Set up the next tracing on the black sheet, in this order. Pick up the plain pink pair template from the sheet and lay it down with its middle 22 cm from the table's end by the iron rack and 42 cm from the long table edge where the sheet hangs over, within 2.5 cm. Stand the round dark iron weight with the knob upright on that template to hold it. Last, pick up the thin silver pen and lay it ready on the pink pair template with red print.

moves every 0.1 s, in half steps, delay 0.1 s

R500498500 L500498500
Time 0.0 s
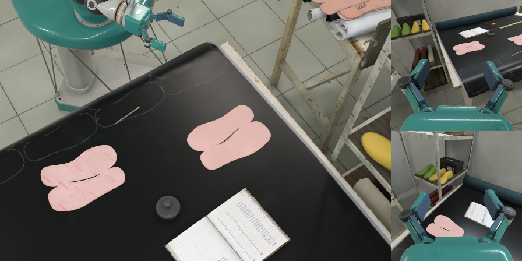C559 R485782492590507457458487410096e391743565 L509842612528507404405517473096e490770692

R500502500 L500502500
R498512499e500514500 L500512500e500514500
R498524499e499530502 L500524500e498528499
R499536502e500540500 L500536500e500540500
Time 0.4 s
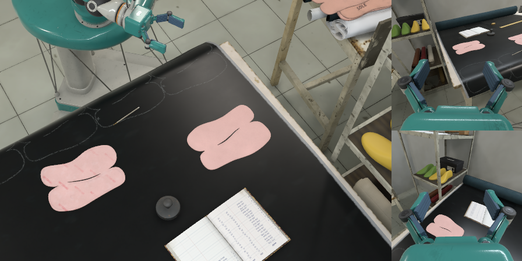C559 R485785492590507457458487410096e392746565 L509845612528507404405517473096e491773692

R499546502e502540496 L498546499e507550499
R500550500e506542494 L499550502e511554501
R500546500e502542496 L500546500e506548501
R500540500e500542500 L500540500e500542500
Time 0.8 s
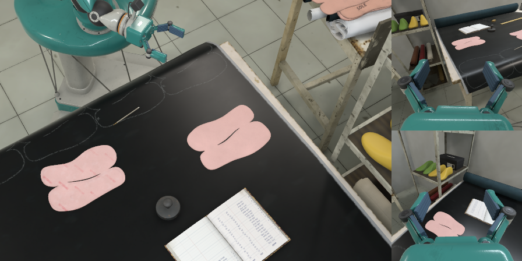C559 R485797492590507457458487410096e392755564 L509857612528507404405517473096e492784692

R497536501e499542502 L497536501e498540499
R498536499e500540500 L499536502e500540500
R500538500e500540500 L500538500e500540500
R500538500e500542500 L500538500e500540500
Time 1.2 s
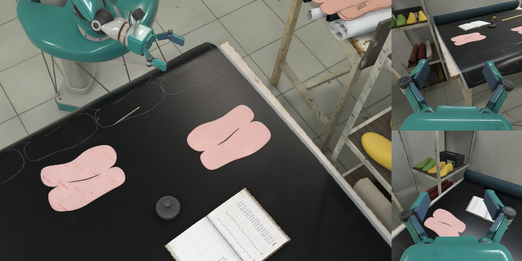C559 R485804492590507457458487410096e392764564 L509864612528507404405517473096e492792692

R500538500e500542500 L498538499e500540500
R497538501e500542500 L498538499e500542500
R499540502e500542500 L500538500e500542500
R500536500e499542502 L500536500e497538501
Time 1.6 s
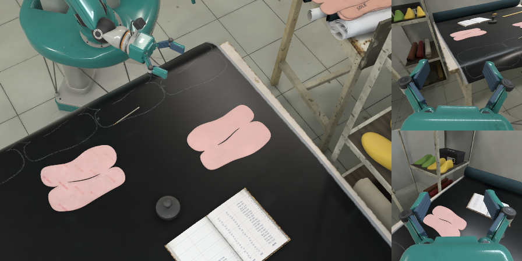C559 R485815492590507457458487410096e392773565 L509874612528507404405517473096e492801692

R500526500e495542504 L500526500e488530500
R498512499e495526504 L500512500e491516500
hold
hold
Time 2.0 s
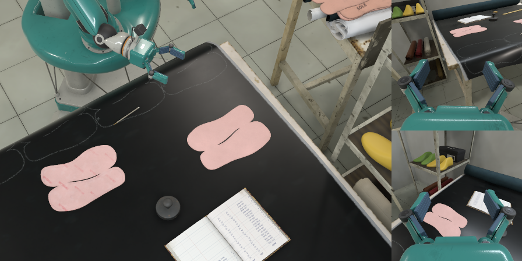C559 R485817492590507457458487410096e391778565 L509877612528507404405517473096e490805692

hold
hold
hold
R501500498
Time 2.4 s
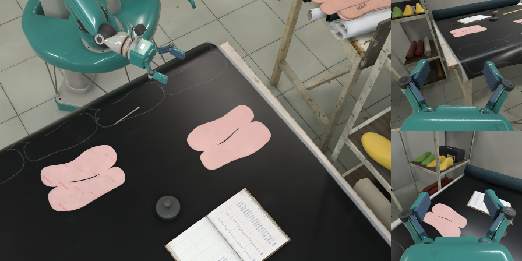C559 R485817492590507457458487410096e392778565 L509877612528507404405517473096e490805692

R505504491504502502500
R514514478506504506500
R524528465510506510500
R535542453516508516500
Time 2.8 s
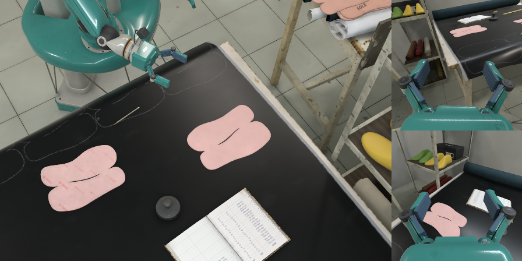C559 R489822486588515455456490411096e394779561 L509877612528507404405517473096e490805692

R543554446519510519500
R550568445522512523500
R557582449524514527500
R564592457528514529500
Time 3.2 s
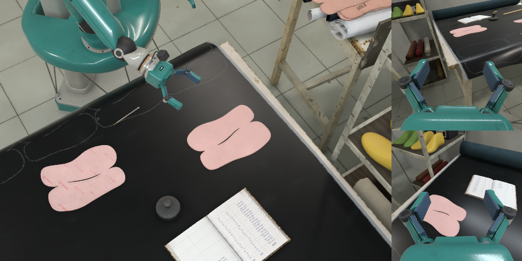C559 R500838475579538452449497414096e404781547 L509877612528507404405517473096e490805692

R567600468528512531500
R567606482529512534500
R565606497528510536500
R560604512527510535500
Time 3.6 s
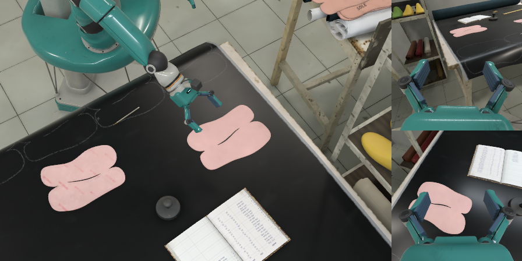C559 R513858472565563457443501418096e423789533 L509877612528507404405517473096e490805692

R553598524525508534500
R546586532522506530500 L497498501
R538574539520504527500
R529562539516502525500
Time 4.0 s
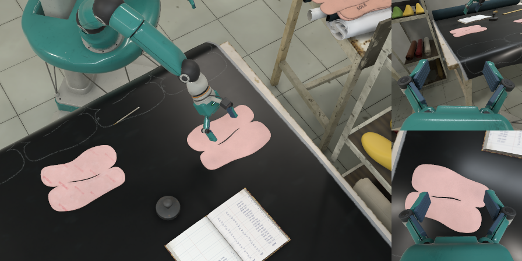C559 R524878478546582466439501421096e440798528 L509877612528507404405517473096e490805692

R521546532513502518500
R513530523508502511500
R505514512503500506500
R500502504
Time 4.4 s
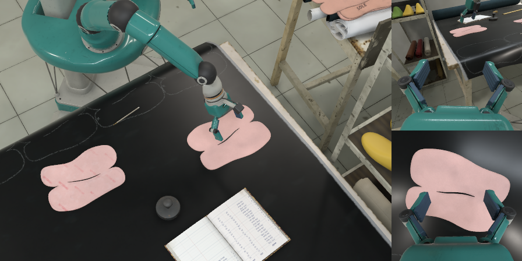C559 R527886484536589472438500421096e447803527 L509877612528507404405517473096e490805692

hold
hold
hold
hold
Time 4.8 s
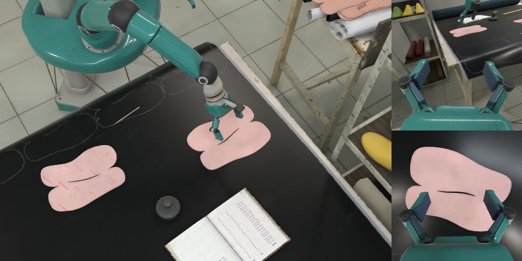C559 R527886484536589472439500421096e447803527 L509877612528507404405517473096e490805692

hold
R498496499
hold
hold
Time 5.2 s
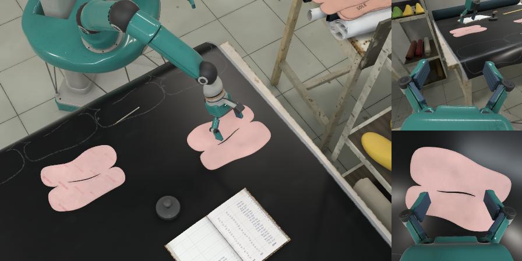C559 R527886484536589472439500421096e447803527 L509877612528507404405517473096e490805692

R500502500500500500490 L503492506500498500500
R502508501500500500467 L509484512500496500500
R503518499 L515474522500494500500
R503524499500500500460 L521466532500490500500
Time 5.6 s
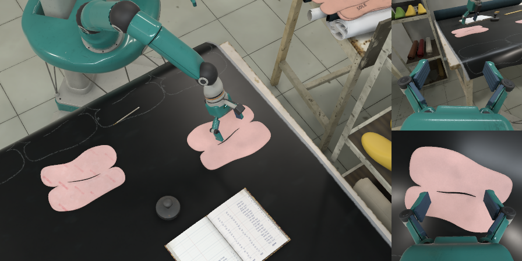C559 R528888484536589472438500421089e448804527 L511875615531507405406517471096e487802694

R503528499500500500460 L526462537500488500500
R503528499500500500460 L526462537500490500500
R503528499500500500471 L526460537500490500500
R503524499 L526460537500488500500
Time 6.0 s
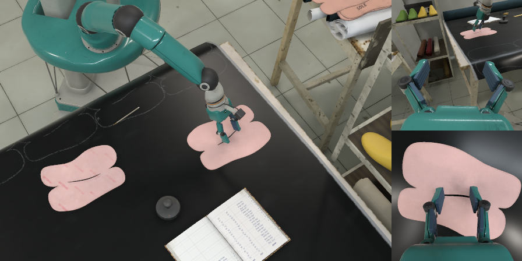C559 R528895483536589472438500421034e450807525 L517866624539507408409517462096e477796699

R500516500 L525460538500488500500
R499510502 L526460539500488500500
R504506514 L527460538498488499500
R511506526 L527460535498488499500
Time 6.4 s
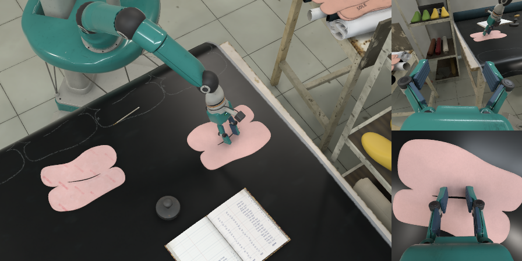C559 R529897484536589471438500421035e451808525 L522858631546507412412517455096e468790701

R519504549 L527460538500488500500
R527504567 L527460538500488500500
R531504576 L527460538500488500500
R530504578 L527460538500488500500
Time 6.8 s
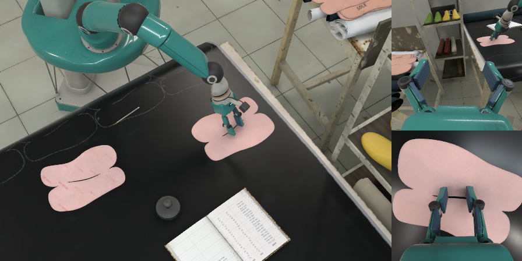C559 R534897496536589471438499421035e455807530 L528850639554507416416516448096e459787703

R532504579 L526460537501490498500
R532504579 L523464533501490498500
R532504579 L518472526500492500500
R532504579 L511482517500494500500
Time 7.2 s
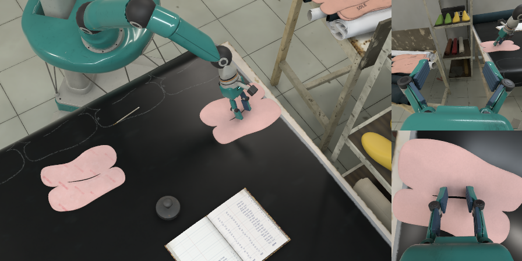C559 R541897511536589471438499421035e460806536 L533843646560507420420517442096e452785703

R532504579 L507490508
R531504574
R523504558 L500498500
R516504538
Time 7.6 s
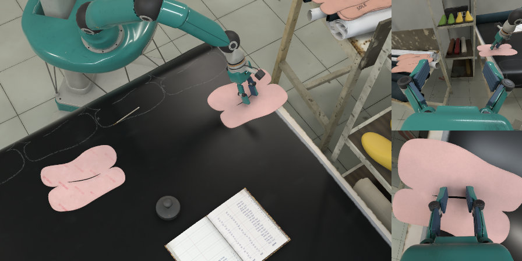C559 R547897525536589471438499421035e465807543 L534842648561507421421517441096e451784703

R506504522
hold
hold
hold
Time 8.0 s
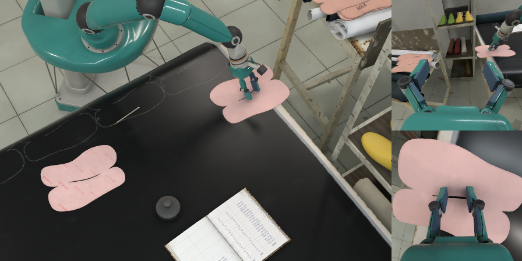C559 R548897528536589471438499421035e466807544 L534842647561507421421517441096e451784703

hold
hold
L500496500
hold
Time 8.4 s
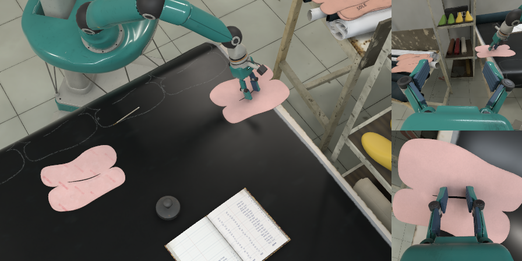C559 R548897528536589471438499421035e466807544 L534842647561507421421517441096e451784703

hold
hold
R501494503497500501503
R503482504491498504504
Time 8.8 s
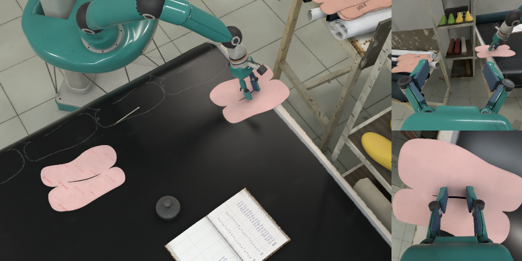C559 R548897528536588470438498421034e466807544 L534842647561507421421517441096e451784703

R505464507482494508500
R506456510471490512500
R511464517466490513500
R516480525466490513500
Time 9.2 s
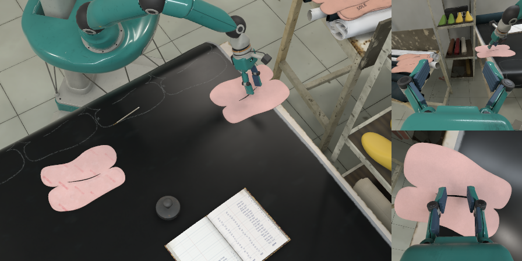C559 R549889530531584456444479420039e468806550 L534842647561507421421517441096e451784703

R518490530465490515500
R517494532465490515500
R519496533466490513500
R519496533466490513500
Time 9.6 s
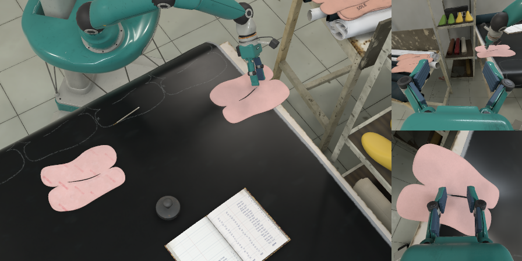C559 R553888537527573438454453425039e476811560 L534842647561507421421517441096e451784703

R519496533465490515500
R519496533465490515500
R519496533466490513500
R520496534466490513500
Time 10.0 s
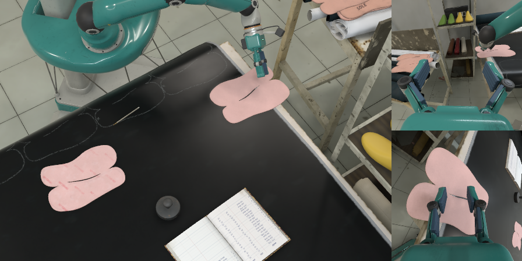C559 R558888545525556421467428439039e483819570 L534842647561507421421517441096e451784703

R520494534464490512500
R520494534463490514500
R519496533465490515500
R519496533466490513500
